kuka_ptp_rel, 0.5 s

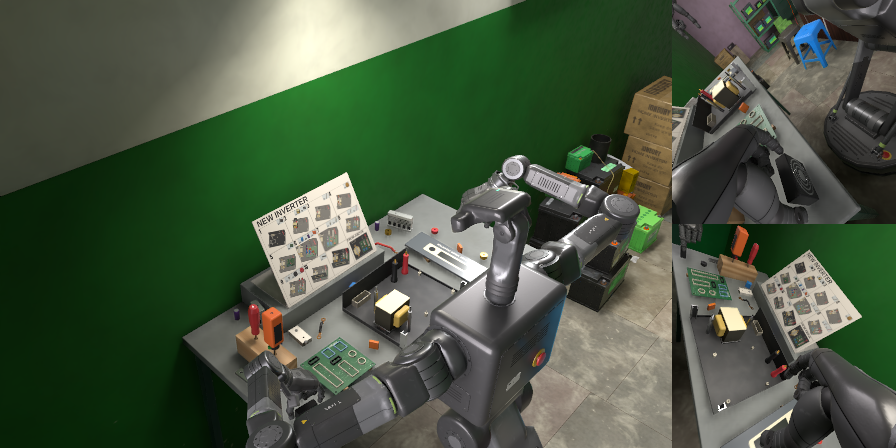R joints 67 98 -58 107 116 -66 -34, 354 -440 273, 0 0 -100, 76 65 0, 49, tips 15 3 124, 15 90 125, 6 44 75, -10 40 66, -22 39 59. L joints 52 73 -73 108 111 -61 -76, 323 276 58, 0 0 -100, 13 99 0, 50, tips 15 -3 124, 15 -91 125, 6 -43 74, -10 -40 66, -21 -39 60. Torso joints 362. Base. Camera -497 940 1375, 59 -56 -57, -69 -72 -1

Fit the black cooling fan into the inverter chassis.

R: GRIP(48.8)
L: PTP_REL {A1 -0.08, A2 0.06, A3 0.20, A4 -0.24, A5 0.93, A6 -0.32, A7 -0.49}
L: GRIP(44.2)
L: SET_thumb({thumb_x 0.0, thumb_y -6.3, thumb_z 0.0})
L: SET_index({index_x 0.0, index_y 6.2, index_z 0.0})
